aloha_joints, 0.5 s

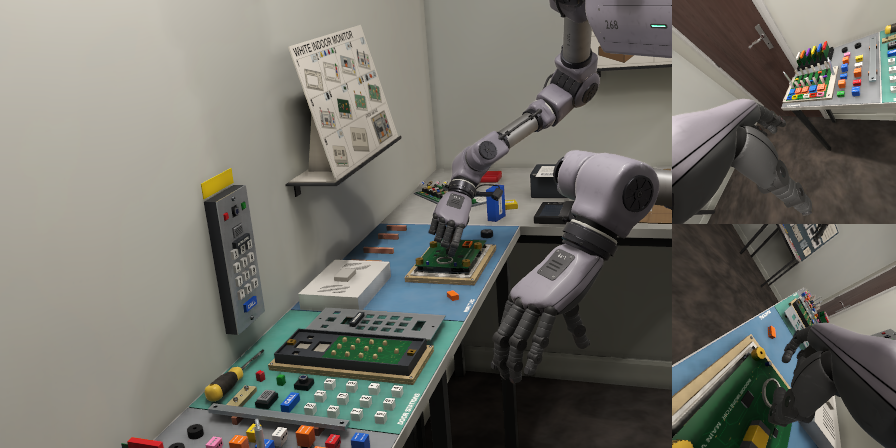R joints -33 34 109 61 -32 -71, 310 -356 56, 34 -10 -93, 58 81 12, 22, tips 15 21 109, 23 72 110, 5 43 74, -11 40 66, -27 37 59. L joints 22 23 85 23 -71 -2, 592 424 223, 0 0 -100, -100 0 0, 96, tips 15 12 123, 26 -105 124, 5 -106 125, -16 -106 122, -40 -102 103. Torso joints 674. Base. Camera 1113 1197 706, -31 -90 -30, -93 36 -11
[0.386, 0.395, 1.489, 0.404, -1.235, -0.033, 1.00, 0.015, 0.012, 0.123, 0.026, -0.105, 0.124, 0.005, -0.106, 0.125, -0.016, -0.106, 0.122, -0.040, -0.102, 0.103, -0.577, 0.587, 1.897, 1.069, -0.554, -1.234, 0.23, 0.015, 0.021, 0.109, 0.023, 0.072, 0.110, 0.005, 0.043, 0.074, -0.011, 0.040, 0.066, -0.027, 0.037, 0.059, 0.674, 0.000, 0.000, 0.000]

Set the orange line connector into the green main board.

[0.386, 0.396, 1.489, 0.405, -1.235, -0.033, 1.00, 0.015, 0.012, 0.123, 0.026, -0.105, 0.124, 0.005, -0.106, 0.125, -0.016, -0.106, 0.122, -0.040, -0.102, 0.103, -0.462, 0.346, 1.878, 1.088, -0.652, -1.756, 0.23, 0.016, 0.021, 0.109, 0.024, 0.073, 0.109, 0.005, 0.043, 0.073, -0.011, 0.040, 0.066, -0.027, 0.038, 0.059, 0.674, 0.000, 0.000, 0.000]
